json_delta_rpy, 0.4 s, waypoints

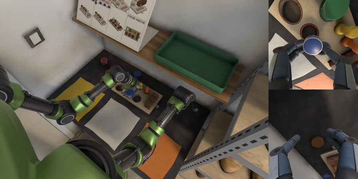R 668 -299 71, 0 0 -100, -93 36 0, 73, tips 0 -46 145, 12 45 146, -12 44 146. L 565 27 63, 1 1 -100, 72 -69 1, 44, tips 0 31 145, 12 -32 146, -12 -30 146. Base. Camera 131 -308 991, 43 30 -85, 59 -80 1

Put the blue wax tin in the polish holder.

{"right": {"thumb": {"thumb_x": 0.0, "thumb_y": 0.2, "thumb_z": 0.0}, "index": {"index_x": 0.0, "index_y": 0.4, "index_z": 0.0}, "middle": {"middle_x": 0.0, "middle_y": 0.4, "middle_z": 0.0}}, "left": {"position": {"x": 7.9, "y": -49.0, "z": -10.7}, "rotation": {"roll": -0.2, "pitch": 0.0, "yaw": -0.5}, "grip": 0.24, "thumb": {"thumb_x": 0.0, "thumb_y": -9.7, "thumb_z": -2.0}, "index": {"index_x": 0.0, "index_y": 9.9, "index_z": -1.9}, "middle": {"middle_x": 0.0, "middle_y": 8.2, "middle_z": -1.8}}, "base": {"forward": -0.2, "left": -0.1, "turn_left": 0.0}}
